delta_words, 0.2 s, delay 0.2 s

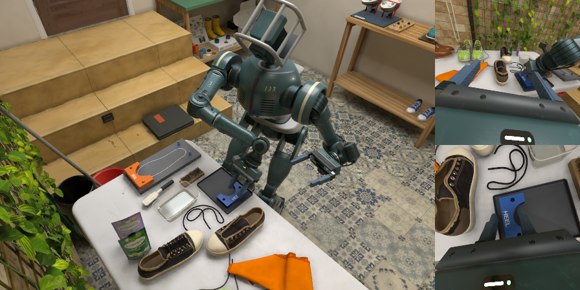R 63 956 714, -46 80 -39, -66 -1 75, 42. L 302 820 687, -91 7 -41, -40 10 91, 110. Base. Camera 1759, -1 70 71, 100 1 0

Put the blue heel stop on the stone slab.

R left 1 down 33 tipnear 1 L right 0 B500500500
